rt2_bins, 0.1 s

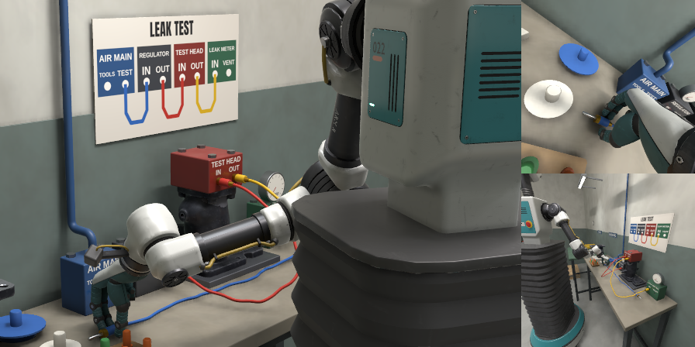R 310 -498 815, 0 0 -100, 38 -93 0, 23, tips 15 28 125, 23 65 126, 6 65 125, -10 40 66, -21 39 59. Base. Camera 564 889 1411, -35 -91 -22, -94 35 1

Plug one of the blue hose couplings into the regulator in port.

0 128 128 128 128 128 128 220 128 129 128 128 126 128 128 126 128 128 128 128 128 128 128 128 128 128
